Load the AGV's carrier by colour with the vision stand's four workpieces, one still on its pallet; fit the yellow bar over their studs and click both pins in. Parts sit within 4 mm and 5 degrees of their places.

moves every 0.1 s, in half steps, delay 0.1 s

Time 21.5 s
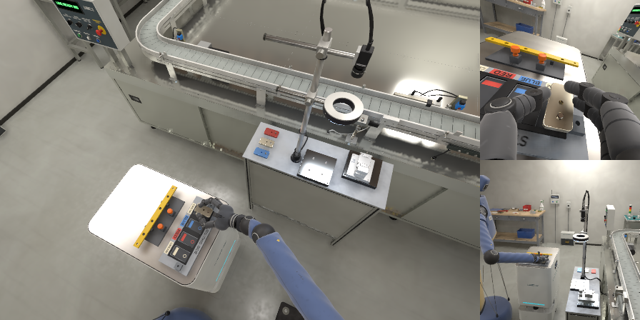C559 R434772345416538540535481592028t500473676i515516675m485532678e554696219

hold
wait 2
R498500500
hold
hold
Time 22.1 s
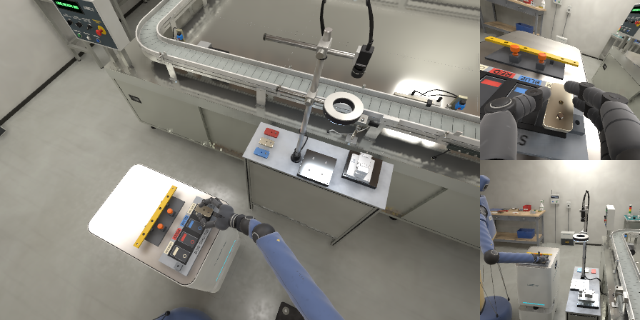C559 R435773345416538540535481592028t500473676i515516675m485532678e554696219

hold
R486500493500502502500
R477502489501504504500
R481502490
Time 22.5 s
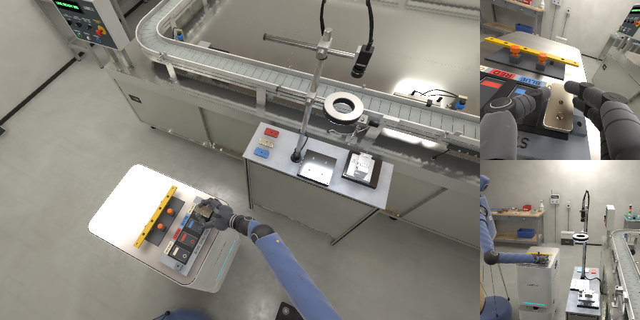C559 R433773345416537540536481591028t500473676i515516675m485532678e553697218

hold
hold
hold
R498500499
R498504499
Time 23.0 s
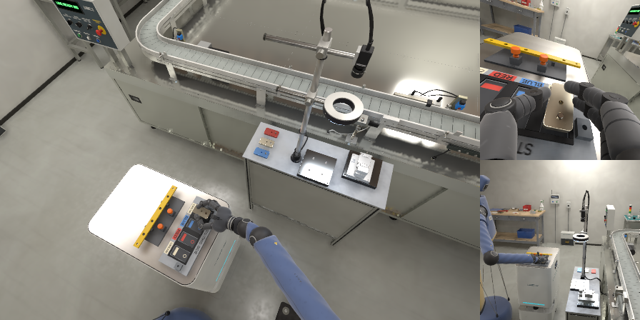C559 R432773344416536541537482591028t500473676i515516675m485532678e553698218

R498506499498500500500
R498506500
R498508500
R498508499
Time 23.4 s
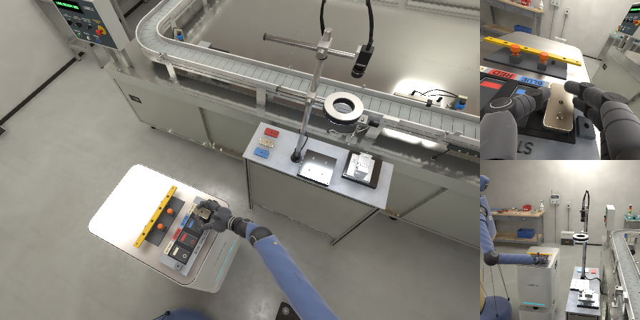C559 R432775344416536541537483591028t500473676i515516675m485532678e552699218

R500506498e500500502
R500506498e500498502
R498506499e498502500
R497502497e500500500
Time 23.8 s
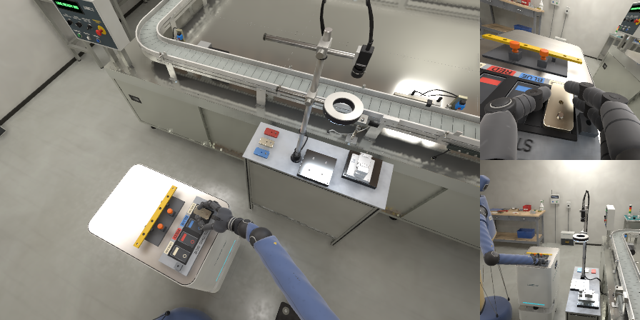C559 R432778344416536541537482591028t500473676i515516675m485532678e552700219

hold
R498496499
hold
hold
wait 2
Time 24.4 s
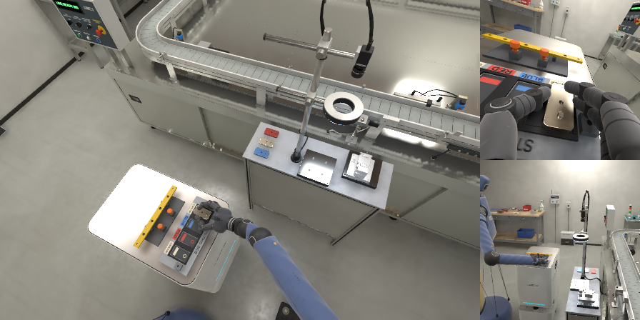C559 R431778344416536541537482591028t500473676i515516675m485532678e552700219

hold
R500498498t500507498m500488497
Rt500501500m500499500
Rt500499500i500501500m500501500
Rt500498500i500503500m500502500
Rt500497500i500505501m500503500
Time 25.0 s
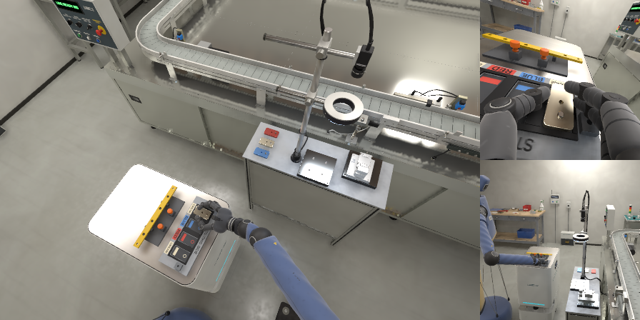C559 R432778344416536541537482591030t500472677i515516675m485534679e552700219

Rt500496500i500504500m500504500
Ri500509502m500501500
Rt500498500i500510502m500497500
Ri500509502
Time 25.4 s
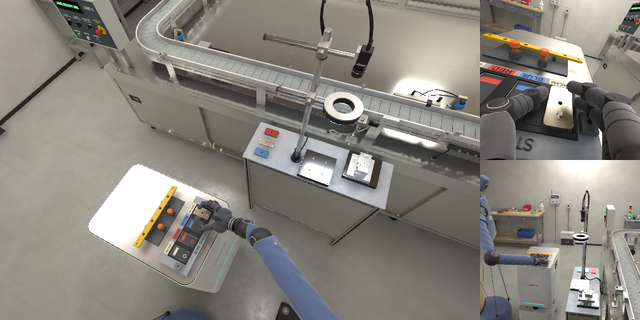C559 R432778344416536541537482591038t500468677i515522675m485536679e552700219

Rt500499500i500506501m500497499
hold
hold
Rm500499500
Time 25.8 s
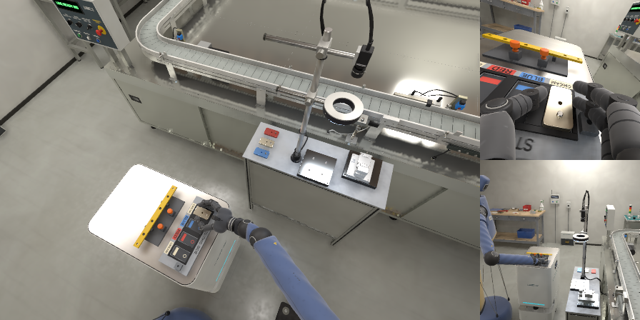C559 R432778344416536541537482591042t500467677i515531677m485533678e552700219

hold
Rm500498500
R498486499t500492500i500509501m500507500
R498462499t500483500i500517501m500518500
R502440501500504500500t500480500i500521500m500521500
R511432510500510500500m500514500
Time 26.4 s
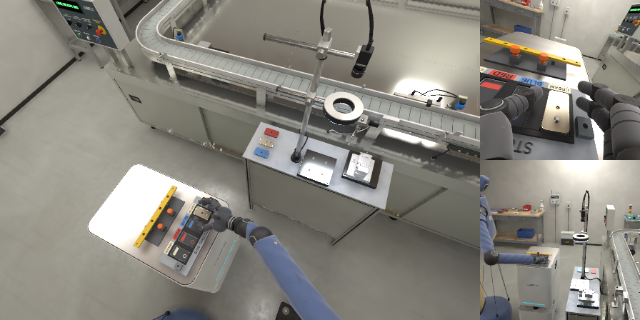C559 R432773345416536541537482591065t500455677i515542678m485544678e553698218

R524440521500518500500
R538462536500526498500
R545482542498532499500
R548490546498536500500
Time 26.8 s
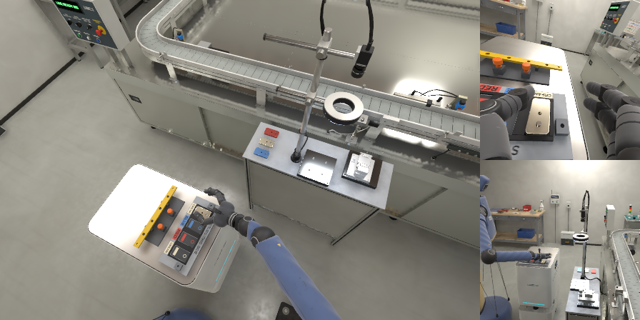C559 R439763351425538554551483584085t500445677i515553678m485553678e556694214

R548496546500536500500
R546496546500536500500e498508490
R546496546500536500500
R548498546498536499500
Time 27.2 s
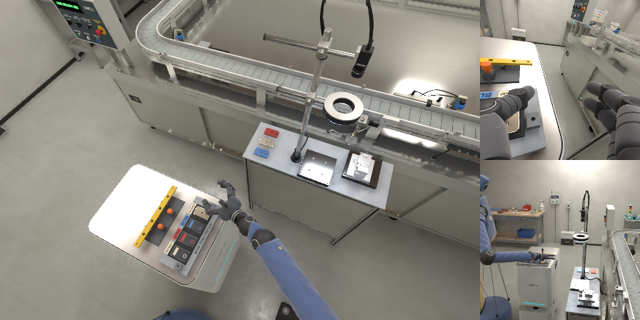C559 R450762363441538571572484568085t500445677i515554678m485553678e556695211

R548498546498536499500
R547496548500536498500
R546498546498536500500
R546496546498536500500e483524516
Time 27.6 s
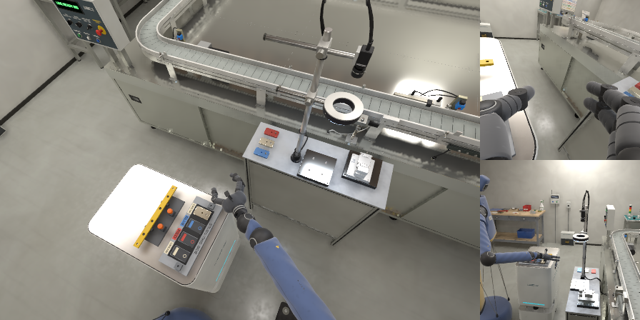C559 R462762374462540583587485547085t500445677i515554678m485553678e554699212

R547498548498538499500e482524521
R545498549498538499500e478530526
R547496548500536500500e474532527
R547496548500536500500e473532531
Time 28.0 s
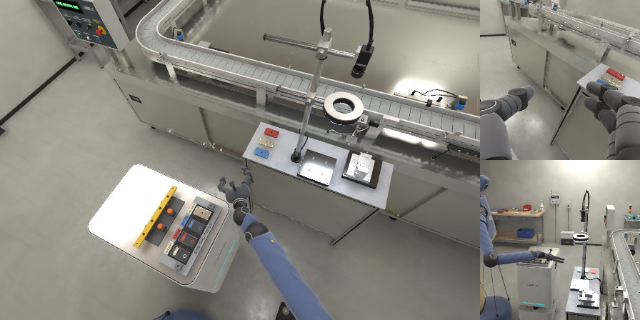C559 R473762385485542589596486523085t500445677i515554678m485553678e550704217

R549496550498538500500
R545496549498536500500
R545496551498536500500
R547498550498536500500
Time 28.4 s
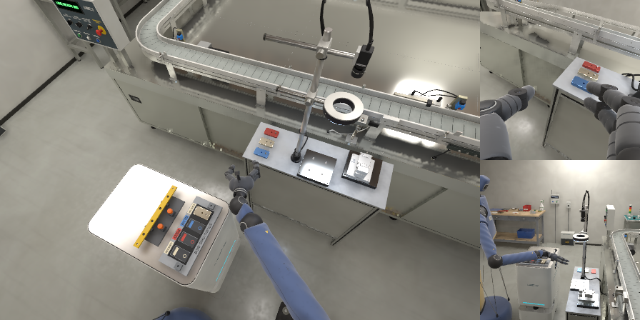C559 R485762396508543590599487497085t500445677i515554678m485553678e543711224

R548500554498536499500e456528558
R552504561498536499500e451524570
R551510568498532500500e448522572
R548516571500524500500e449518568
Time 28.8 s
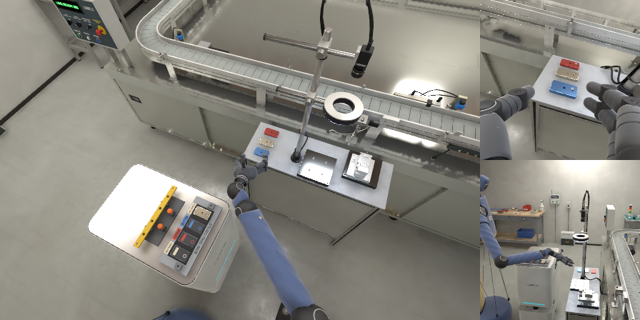C559 R497763410531545584595488472085t500445677i515554678m485553678e534717236

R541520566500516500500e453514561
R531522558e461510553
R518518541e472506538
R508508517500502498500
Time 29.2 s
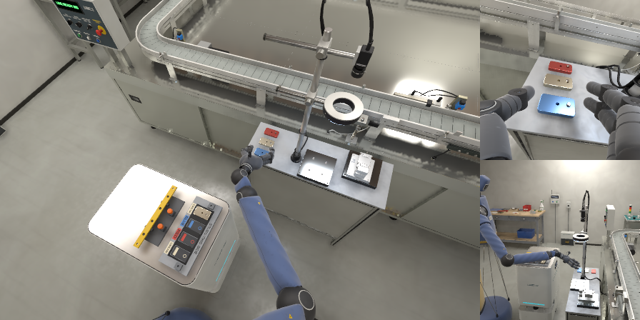C559 R506769424538546580592488463085t500445677i515554678m485553678e525720248

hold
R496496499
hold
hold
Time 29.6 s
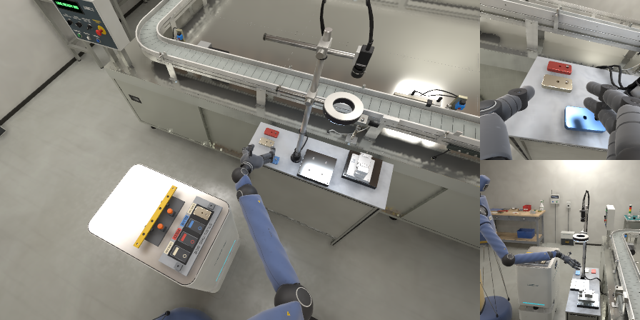C559 R507769425539546580592488462085t500445677i515554678m485553678e523720250

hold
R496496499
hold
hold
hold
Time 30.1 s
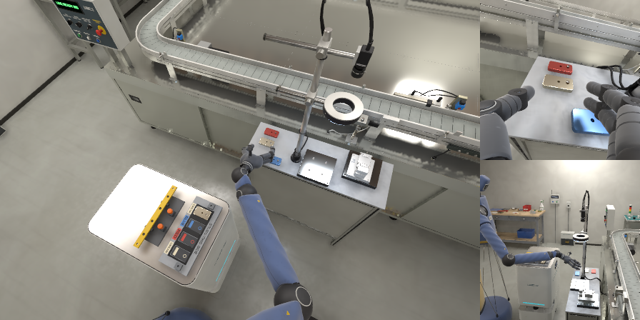C559 R506770425539546580592488462085t500445677i515554678m485553678e523720250

R505498521502498500500
R515502544
R520504557500498500500e472494546
R521506561500496500500e471490550
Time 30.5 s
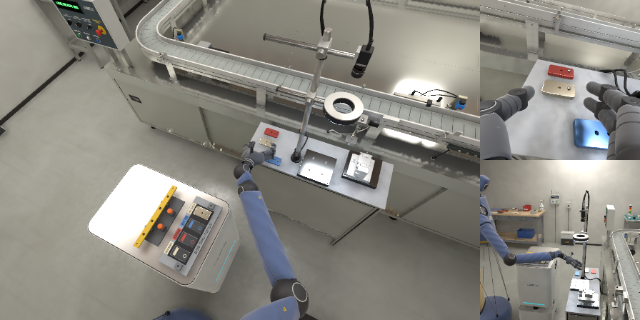C559 R509771432538545581592488463085t500445677i515554678m485553678e520720253

R521508553500496500500e470492544
R515514537e472496536
R507506519
hold
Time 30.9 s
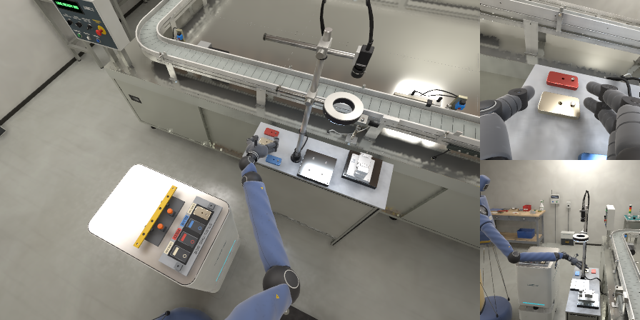C559 R513774443537545581593488465085t500445677i515554678m485553678e515718262

hold
hold
R498498499
R498502500
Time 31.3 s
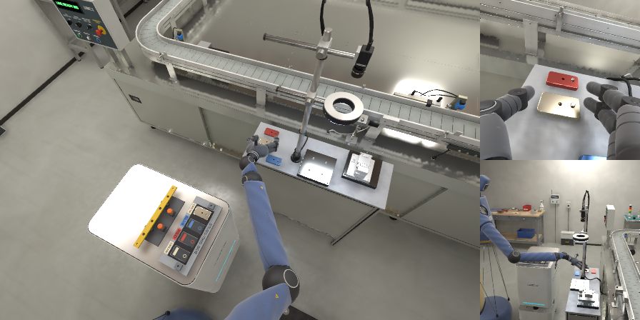C559 R513774443536545581593488465085t500445677i515554678m485553678e514718263

R498504500
R498506500
R500506498500502500500
R500506498
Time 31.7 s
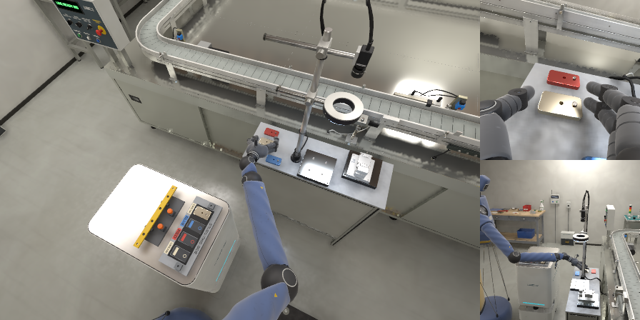C559 R513776443537545581593488465085t500445677i515554678m485553678e513719263

R500506498
R498508499
R498508499
R498506499500500498500
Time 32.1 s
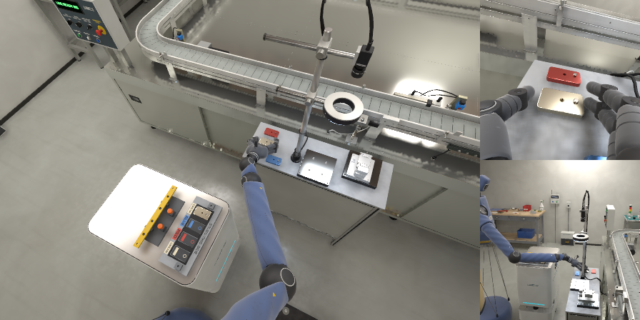C559 R513778443537545581593488464086t500445677i515554678m485554678e512720264

R498506499
R498496499
hold
hold
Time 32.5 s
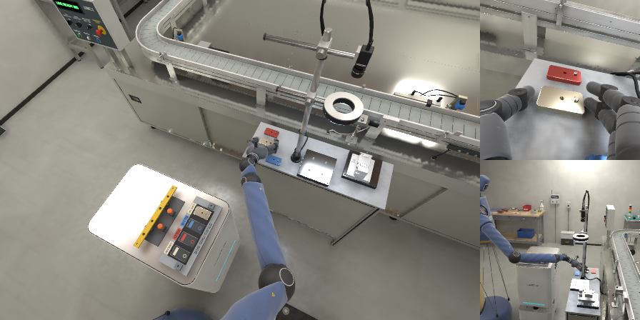C559 R513779443537545581593488464086t500445677i515554678m485554678e511720264

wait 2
Rt500499500
Rt500501500i500499500
Rt500509500i500490500m500491500
Rt500512500i500488500m500488500
Rt500512500i500488500m500501500
Rt500503499i500499500m500498499
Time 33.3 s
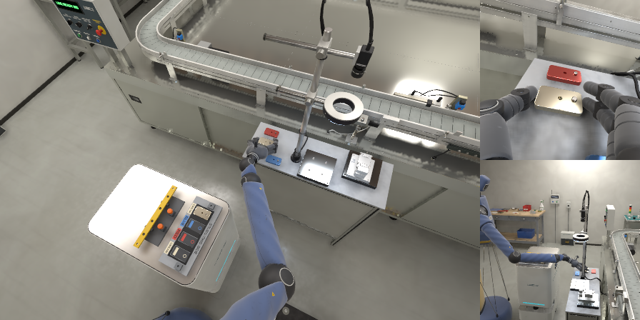C559 R513779443537545581593487464074t500451677i515546678m485549678e511720264

Rt500509499i500497500m500489499
Rt500514497i500492499m500480498
Rt500516497i500490498m500481498
Rt500520496i500488498m500477497
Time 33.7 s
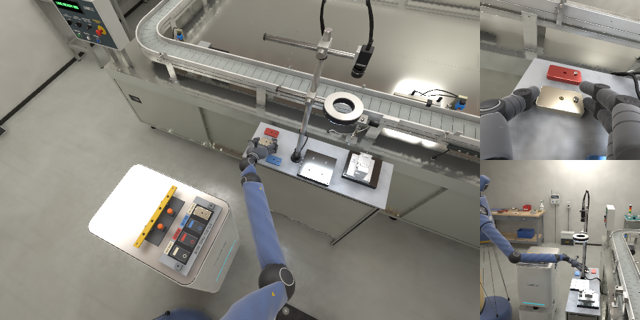C559 R513779443537545581593487464068t500454676i515540678m485551678e511720264

Rt500520496m500476497
Rt500520496i500494499m500475496
hold
Ri500499500
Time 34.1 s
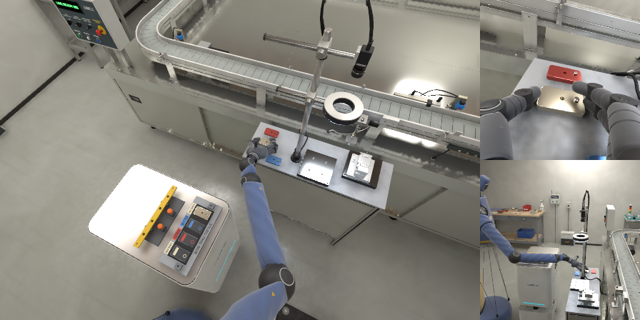C559 R513779443537545581593487464061t500456676i515529676m485551678e511720264

hold
R499494496
hold
hold
R498490499
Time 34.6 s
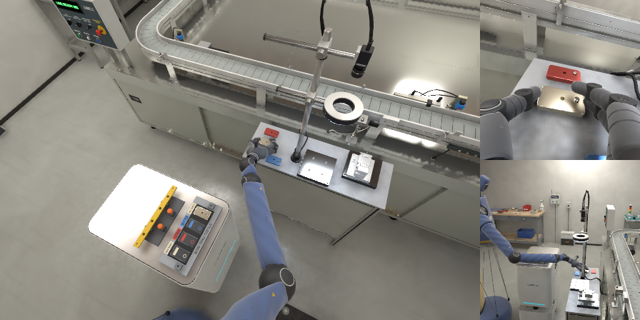C559 R513779443537545581593487464060t500457676i515528676m485552678e512720264

R498470499
R495446495
R485434481e522488488
R471438466e526492479
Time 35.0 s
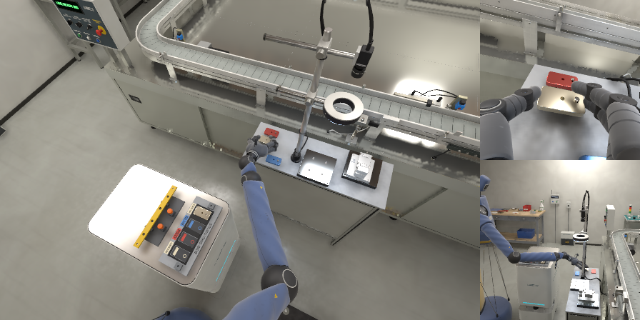C559 R512772442537545581593487464060t500457676i515528676m485552678e513719263

R454460445e525504467
R439484428e523514457
R433496420500500500500e520516454
R433498420e519512458
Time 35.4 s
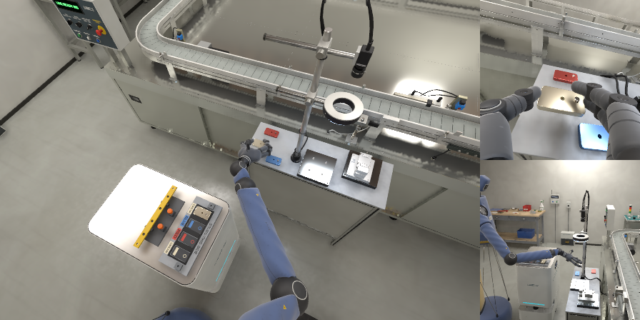C559 R502765429537545581593487464060t500457676i515528676m485552678e520720255

R433502420e516508463
R431502418e516506465
R431502418e516504471
R433500420e513500478
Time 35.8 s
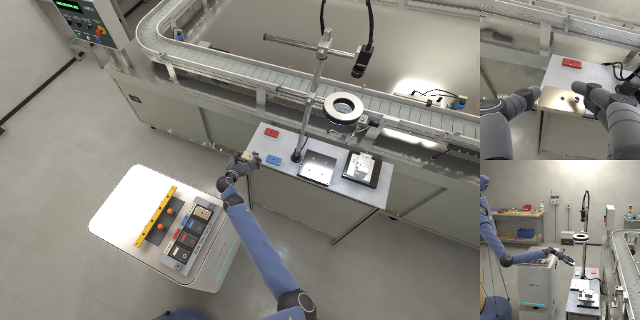C559 R488765411537545581593487465060t500457676i515528676m485552678e525721245

R431500418e512496483
R431500418e510492491
R433500420500502500500e509490502
R433500420e506486515
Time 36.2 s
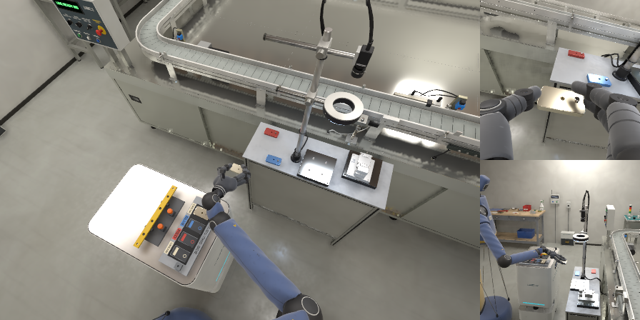C559 R474765393537545581593488465060t500457676i515528676m485552678e529719242

R434500421e501482529
R436502423e490480542
R439502428e480482552
R445500435e465504550
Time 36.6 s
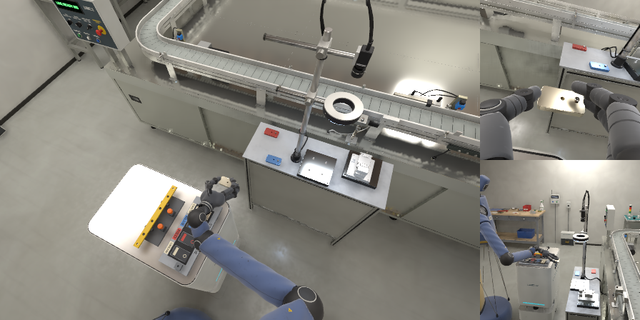C559 R460765376536545581593488465060t500457676i515528676m485552678e529715247

R450500446e450544522
R459500465498502499500e443578479
R477498481e446594445
R492498483501504498500e450590432
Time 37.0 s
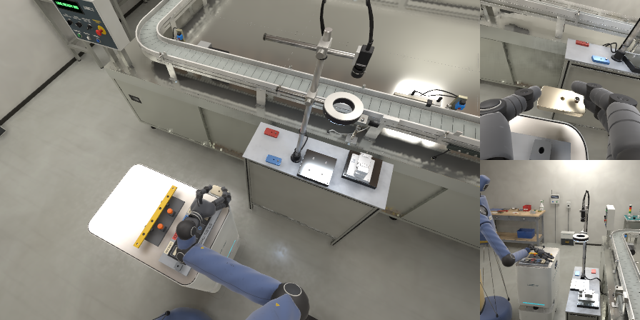C559 R451765366536547581593488466060t500457676i515528676m485552678e521722250

R496498483e461566448
R490498484e472542468
R486498487e475534475
R485498487e473534474
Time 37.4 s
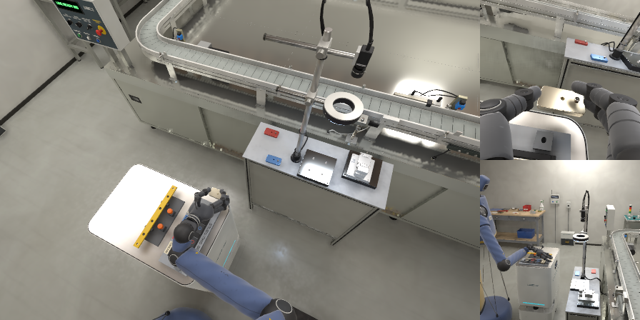C559 R450766363537546581593488465060t500457676i515528676m485552678e512737239

R486498485e472534470
R488498484e471534466
R488496484e474532467
R486496485e474528471
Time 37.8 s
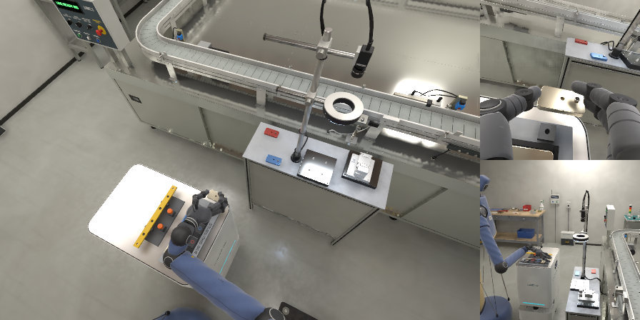C559 R448766360537546581593488464060t500457676i515528676m485552678e506745232

R486496485e473528472
R474498471e447548451
R460498456e418566427
R456496447e406568418
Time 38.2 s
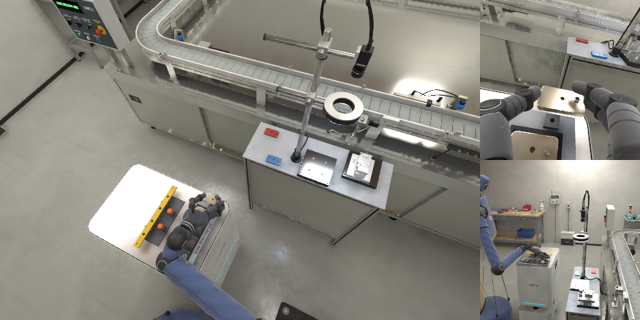C559 R444766355537546580593488464060t500457676i515528676m485552678e497754224

R449498436e396564410
R441502428e380562395
R441508428e378552390
R445518433e387538390
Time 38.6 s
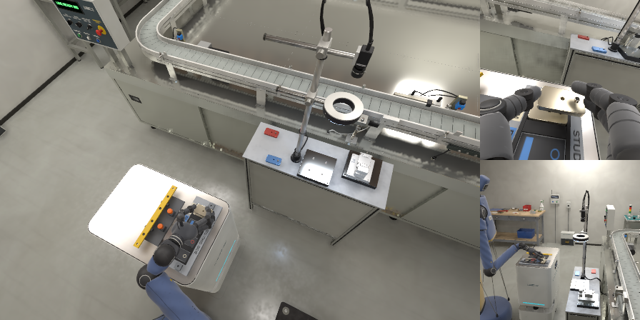C559 R433766341537547581593488465060t500457676i515528676m485552678e473768203

R454522445e403522396
R462524456e413514404
R476516471e441506434
R488506486
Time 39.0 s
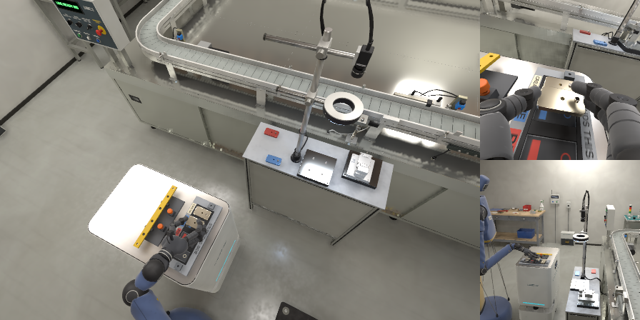C559 R424772329537547580593488464060t500457676i515528676m485552678e450775180

hold
R498498500
hold
hold
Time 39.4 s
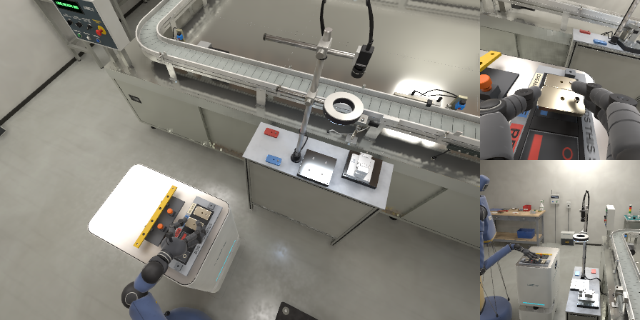C559 R423772329538546581592488464060t500457676i515528676m485552678e447775177

hold
hold
R498498499
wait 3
R496500499e492500494
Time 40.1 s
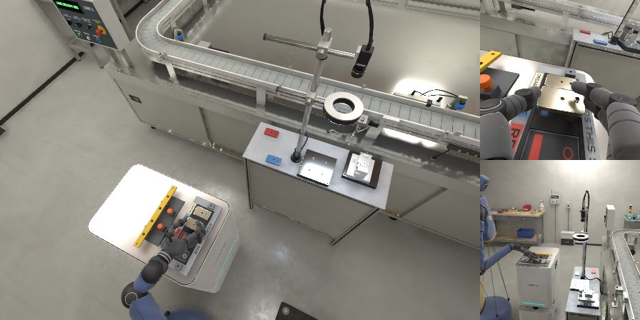C559 R423772329537546581592488464060t500457676i515528676m485552678e447775177

R496506499e484500485
R496508499e481500482
R498508499e481500480
R498508499e488500486
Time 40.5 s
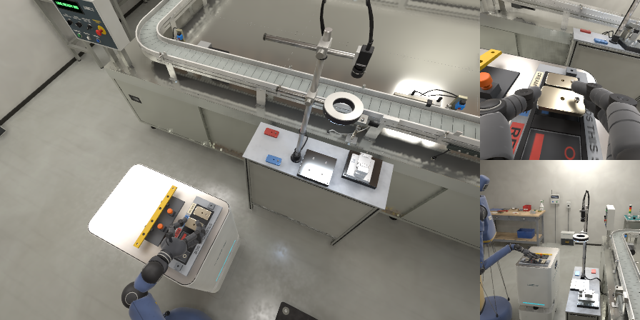C559 R423774329537546581592488464060t500457676i515528676m485552678e444775174

R498508500
R498506500
R498506499
R498508499
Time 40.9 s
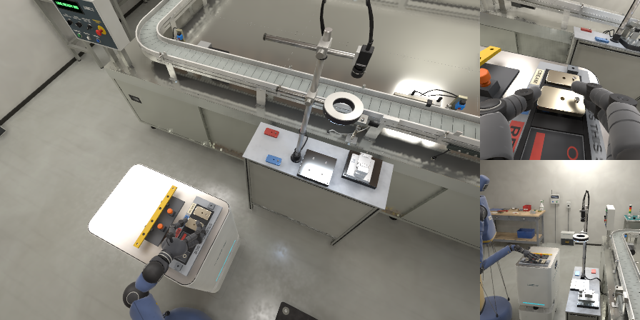C559 R423776329538546581592488464060t500457676i515528676m485552678e442775172

R498508499
R498508499
R498508499
R498498499t500518497m500476497
